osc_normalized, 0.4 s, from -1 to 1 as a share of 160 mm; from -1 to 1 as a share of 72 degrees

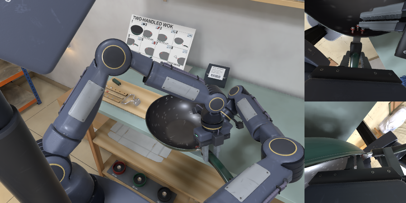R 472 -106 78, -72 31 -62, -62 -68 39, 7. L 404 -164 109, -17 -22 -96, 78 -63 0, 31. Base. Camera -63 -209 746, 63 39 -67, 52 -85 0

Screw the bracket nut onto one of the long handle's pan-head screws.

[-0.012, -0.005, 0.004, 0.000, 0.000, 0.000, 0.92, 0.000, 0.000, 0.000, 0.000, 0.000, 0.000, 0.98, 0.000, 0.000, 0.000]
